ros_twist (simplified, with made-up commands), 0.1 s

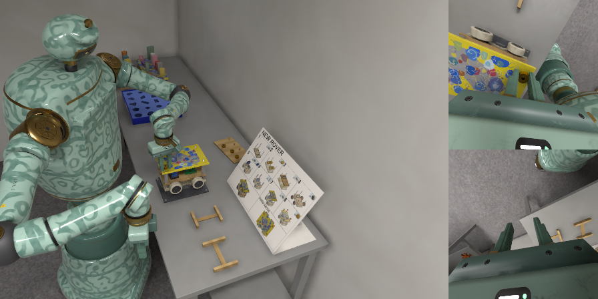R 373 -368 222, 1 0 -100, -26 97 0, 42. L 328 43 174, 0 -1 -100, -77 -64 0, 19. Base. Camera 619 -929 1008, -5 80 -59, 99 11 6

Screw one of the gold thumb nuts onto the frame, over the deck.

right_twist: {linear: {x: 0.000, y: 0.000, z: 0.000}, angular: {x: 0.00, y: 0.00, z: 0.00}}
right_gripper: {position: 0.042}
left_twist: {linear: {x: -0.002, y: -0.009, z: -0.001}, angular: {x: 0.02, y: 0.00, z: -2.06}}
left_gripper: {position: 0.009}
cmd_vel: {linear: {x: 0.000, y: 0.000}, angular: {z: 0.00}}
